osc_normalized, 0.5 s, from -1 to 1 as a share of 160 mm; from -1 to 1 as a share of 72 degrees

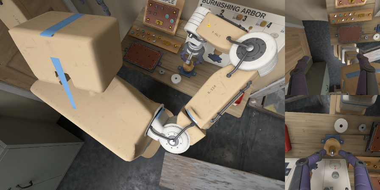R 395 -174 118, 0 0 -100, -6 100 0, 32, tips 0 -25 146, 0 24 147. L 309 269 358, 0 0 -100, 0 -100 0, 126, tips 0 75 146, 0 -74 147. Base. Camera -3 -258 848, 16 26 -95, 53 -84 -14

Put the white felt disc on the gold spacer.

[-0.364, 0.142, -0.022, 0.000, 0.000, 0.000, -0.07, 0.000, -0.111, 0.000, 0.000, 0.113, 0.000, -0.003, 0.001, 0.001, 0.000, 0.000, 0.000, -1.00, 0.000, 0.000, 0.000, 0.000, 0.000, 0.000, 0.000, 0.000, 0.000]
